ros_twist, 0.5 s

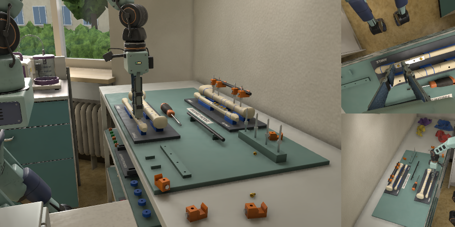R 406 -5 85, 1 0 -100, 7 100 0, 23. Base. Camera 190 -914 357, 32 90 -29, 94 -34 0

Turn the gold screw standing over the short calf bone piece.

twist: {linear: {x: -0.001, y: 0.000, z: 0.018}, angular: {x: 0.00, y: 0.00, z: 0.00}}
gripper: {position: 0.024}
cmd_vel: {linear: {x: 0.000, y: 0.000}, angular: {z: 0.000}}
